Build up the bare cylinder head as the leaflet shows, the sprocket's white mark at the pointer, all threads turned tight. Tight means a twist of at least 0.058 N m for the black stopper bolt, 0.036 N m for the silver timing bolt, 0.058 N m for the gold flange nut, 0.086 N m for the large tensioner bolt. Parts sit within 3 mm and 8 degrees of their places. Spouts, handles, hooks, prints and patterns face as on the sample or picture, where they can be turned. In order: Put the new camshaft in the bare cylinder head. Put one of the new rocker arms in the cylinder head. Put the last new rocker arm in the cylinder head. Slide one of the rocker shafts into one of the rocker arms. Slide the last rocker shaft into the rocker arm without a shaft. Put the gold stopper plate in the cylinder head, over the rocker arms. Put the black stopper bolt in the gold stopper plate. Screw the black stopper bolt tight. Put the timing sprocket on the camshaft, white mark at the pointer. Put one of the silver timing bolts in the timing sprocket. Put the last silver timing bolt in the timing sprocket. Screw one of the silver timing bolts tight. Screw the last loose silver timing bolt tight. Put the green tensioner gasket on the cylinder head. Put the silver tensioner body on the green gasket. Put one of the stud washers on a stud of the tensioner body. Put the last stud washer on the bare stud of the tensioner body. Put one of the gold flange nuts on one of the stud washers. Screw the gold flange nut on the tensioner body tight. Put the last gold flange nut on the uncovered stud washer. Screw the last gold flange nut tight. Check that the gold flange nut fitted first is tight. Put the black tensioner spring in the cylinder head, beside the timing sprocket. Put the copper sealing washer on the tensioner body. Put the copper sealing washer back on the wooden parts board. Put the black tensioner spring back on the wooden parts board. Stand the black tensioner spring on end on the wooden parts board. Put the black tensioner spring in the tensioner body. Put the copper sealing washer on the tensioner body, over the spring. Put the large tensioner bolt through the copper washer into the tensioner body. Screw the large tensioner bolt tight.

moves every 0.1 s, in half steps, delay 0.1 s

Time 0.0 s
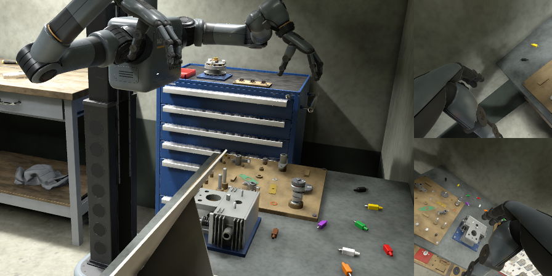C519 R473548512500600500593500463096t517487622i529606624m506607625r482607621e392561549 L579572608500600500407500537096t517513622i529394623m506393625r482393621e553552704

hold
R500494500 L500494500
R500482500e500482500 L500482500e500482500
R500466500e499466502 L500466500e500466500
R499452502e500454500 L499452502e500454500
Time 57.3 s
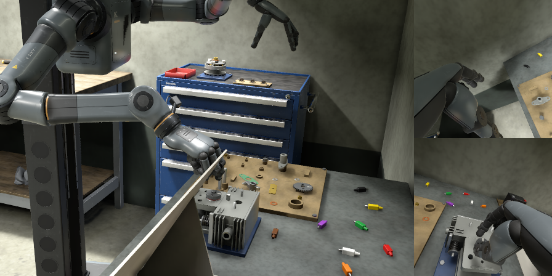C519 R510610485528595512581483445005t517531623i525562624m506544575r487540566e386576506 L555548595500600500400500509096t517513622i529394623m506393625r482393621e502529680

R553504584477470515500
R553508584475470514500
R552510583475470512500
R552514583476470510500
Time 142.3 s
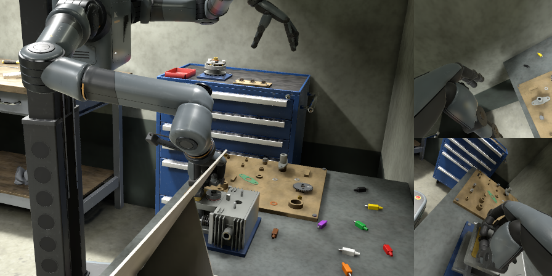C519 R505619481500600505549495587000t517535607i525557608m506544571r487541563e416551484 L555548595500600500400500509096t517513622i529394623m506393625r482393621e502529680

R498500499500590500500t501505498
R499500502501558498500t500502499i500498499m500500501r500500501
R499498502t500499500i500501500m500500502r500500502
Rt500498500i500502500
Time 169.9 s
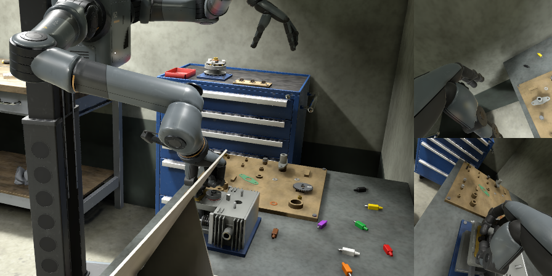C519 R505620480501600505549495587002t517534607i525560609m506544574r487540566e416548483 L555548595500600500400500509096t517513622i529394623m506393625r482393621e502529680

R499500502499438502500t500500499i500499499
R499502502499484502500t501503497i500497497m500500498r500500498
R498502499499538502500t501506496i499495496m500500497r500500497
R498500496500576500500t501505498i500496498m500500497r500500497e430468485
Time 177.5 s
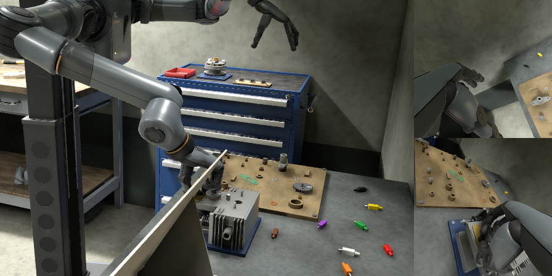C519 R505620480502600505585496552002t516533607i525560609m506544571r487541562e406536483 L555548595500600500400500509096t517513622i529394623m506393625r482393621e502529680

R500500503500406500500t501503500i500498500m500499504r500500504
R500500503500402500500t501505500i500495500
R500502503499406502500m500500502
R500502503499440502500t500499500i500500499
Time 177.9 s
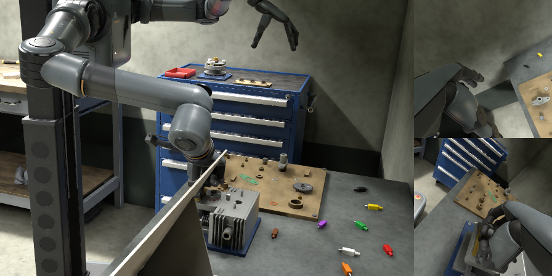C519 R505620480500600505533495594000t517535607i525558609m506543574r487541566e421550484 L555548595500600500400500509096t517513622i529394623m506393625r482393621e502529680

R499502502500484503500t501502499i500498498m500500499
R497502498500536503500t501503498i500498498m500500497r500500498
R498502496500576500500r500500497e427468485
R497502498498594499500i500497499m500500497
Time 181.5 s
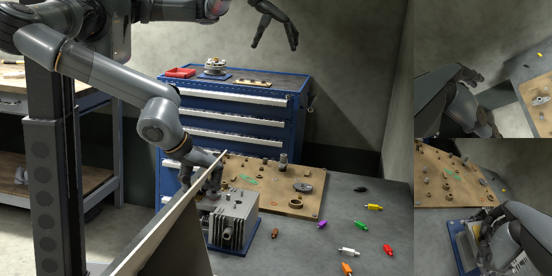C519 R504620480503600504590495544000t516534607i525558609m506544571r487541563e405533483 L555548595500600500400500509096t517513622i529394623m506393625r482393621e502529680

R502500504501412498500i500501500
R500502503500414500500m500500502r500500502
R502498501499444502500m500500503r500500503
Rt501499501
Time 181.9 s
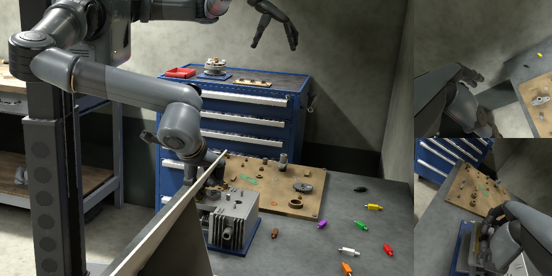C519 R504620480501600506551495586002t516533607i525560609m506544572r487541563e415547484 L555548595500600500400500509096t517513622i529394623m506393625r482393621e502528680

hold
R496498502500500500500m500500501r500500501
hold
R503502500500498500500
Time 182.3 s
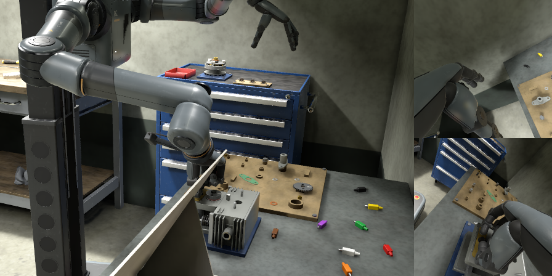C519 R504619481500600505543495590003t517532608i525560609m506544574r487541566e418549484 L555548596500600500400500509096t517513622i529394623m506393625r482393621e502528680

R503504500500482500500
R502504501500470500500t500503500i500497500
R502502501500476500500t500505500i500495500
R500502500t500505500i500495500
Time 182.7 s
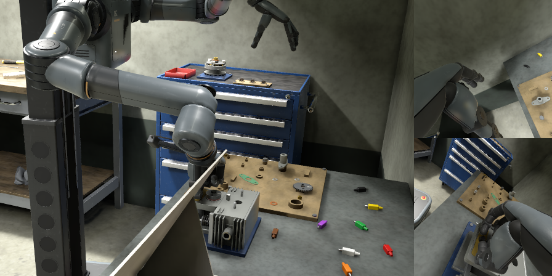C519 R505620481500600505532495595002t517533608i525560609m506544575r487541566e422551484 L555548595500600500400500509096t517513622i529394623m506393625r482393621e502528680

Rt500500499i500499499
Rt501507496i499492495m500500498r500500499
Rt503516491i499485490m500500497r500500497
Rt504521488i498481486m500500497
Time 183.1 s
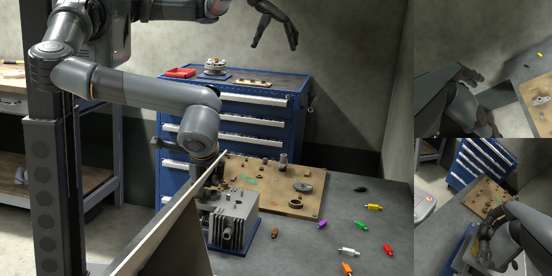C519 R505620481499600505528495596000t517535607i525557609m506544574r487541566e423551485 L555548596500600500400500509096t517513622i529394623m506393625r482393621e502528680

Rm500500497r500500497
R500502500500502500500t504521487i498479485m500500497r500500497
Rt504518490i499482488m500500497
R500502500500508500500t503513493i499486491m500500497r500500497
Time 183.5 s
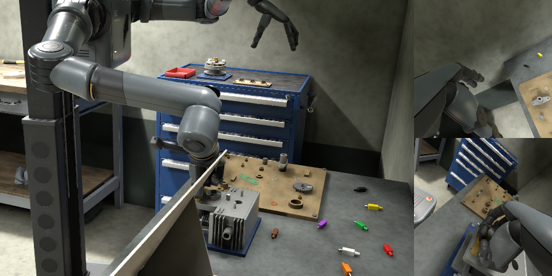C519 R505620481499600505528495596000t516536607i525557609m506544570r487541562e423551485 L555548596500600500400500509096t517513622i529394623m506393625r482393621e502528680

R501502498500534500500t504515492i499485490m500500497e469484492
R501502498500562500500t505517491i499483489m500500497r500501497
R501502498500574500500t505519489i498481487m500500497
R500502497501572498500t506521488i498480485r500501498e443450494
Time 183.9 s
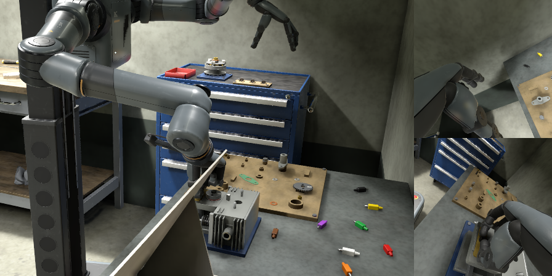C519 R505620481500600505551495586000t515536607i525557609m506544566r487541559e416548483 L555548596500600500400500509096t517513622i529394623m506393625r482393621e502529680

R501502498501548498500m500501498r500501498
R501502498500520500500t506516492i499485490r500501499
Rt503505498i500494497m500500501r500500501
Rt501499500i500501500
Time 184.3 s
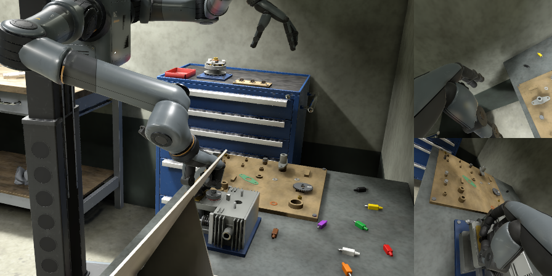C519 R504620480503600505577495563000t514537607i525556609m506545564r486543557e408540483 L555548596500600500400500509096t517513622i529394623m506393625r482393621e502528680

R501500498t500498500r500499501
R501500498t500497500i500502500
R500498500500498500500t500497500i500503500
R500498500500488500500
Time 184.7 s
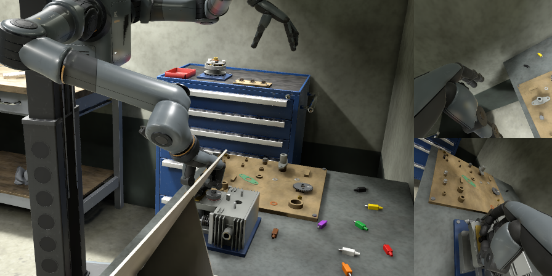C519 R505620480502600505577495563000t514534607i525557609m506544565r487542558e408540483 L555548595500600500400500509096t517513622i529394623m506393625r482393621e502528680

R500498500500450500500t501499500i500502500m500499501r500500501
R500498503500418500500t502500500m500499505r500499505
R502498504502436501500m500500506r500499505
R503500502502474501500t502500500m500500506r500499506
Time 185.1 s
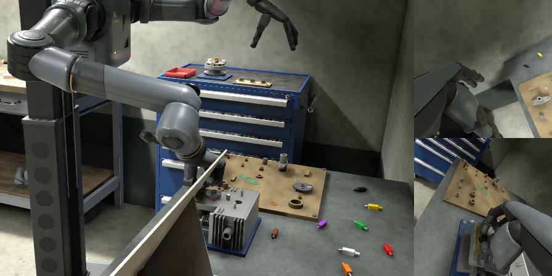C519 R504620480501600505553495585002t515533607i525560609m506543567r487541560e415547483 L555548595500600500400500509096t517513622i529394623m506393625r482393621e502528680

Rm500501505
Rr500500503
hold
Rm500500501
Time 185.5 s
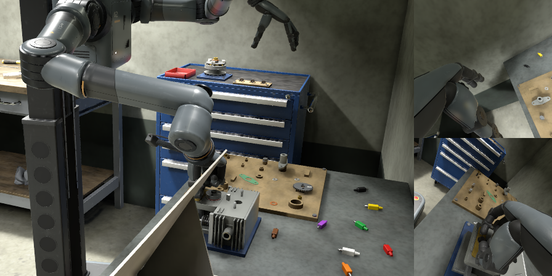C519 R505620481500600506543494590003t517533607i525560609m506544574r487540566e419549484 L555548596500600500400500509096t517513622i529394623m506393625r482393621e502528680

hold
R498500499
hold
hold
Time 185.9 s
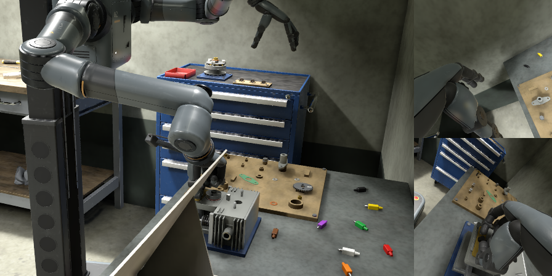C519 R505620481500600506543494590003t517533607i525560609m506544575r487540566e418549484 L555548595500600500400500509096t517513622i529394623m506393625r482393621e502528680

R500498500
hold
R502500501497484500500
R500500503497456500500
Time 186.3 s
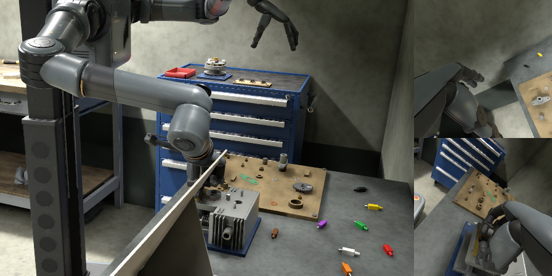C519 R505620480500600506543494590003t517533607i525560609m506544575r487540566e418549484 L555548595500600500400500509096t517513622i529394623m506393625r482393621e502528680

R500500503500434500500
R500502503500428500500
R500502503500442500500e556508510
R500500503499472502500
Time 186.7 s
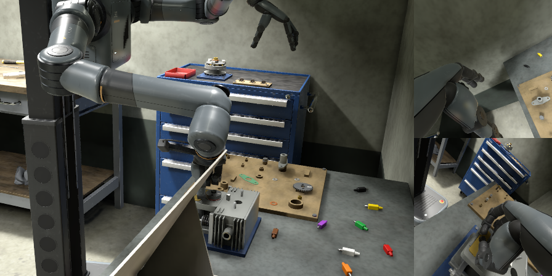C519 R505620481498600505503495600003t517532607i525560609m506544575r487540566e430553486 L555548595500600500400500509096t517513622i529394623m506393625r482393621e502528680

hold
Rt500500501
Rt500505501i499495500
R500502500t500505500
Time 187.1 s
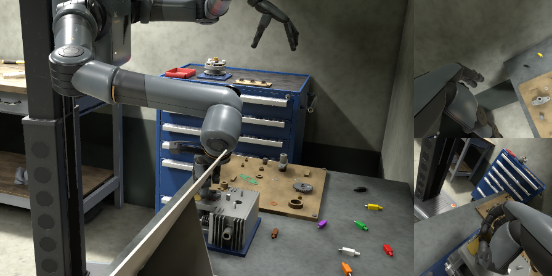C519 R505620481497600504491495599003t517532607i525560609m506544575r487540566e433553486 L555548596500600500400500509096t517513622i529394623m506393625r482393621e502529680

Rt500505500i499495500
Rt500499499i500499499
Rt501507496i499492495m500500498r500500499
Rt503516491i499485490m500500497r500500497
Rt504521487i498481485m500500497
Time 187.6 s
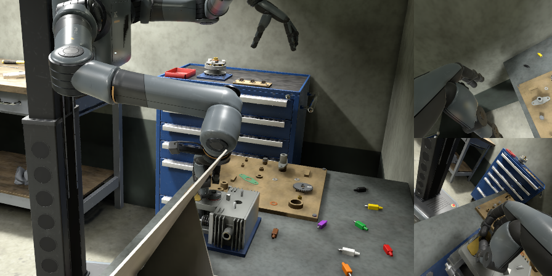C519 R504620481497600504491495599000t517535607i525556609m506544574r487540566e433553486 L555548595500600500400500509096t517513622i529394623m506393625r482393621e502529680

Rm500500497r500500497
Rt504522487i498480485m500500497r500500497
Rm500500497r500500497
R500502500500502500500m500500497r500500497
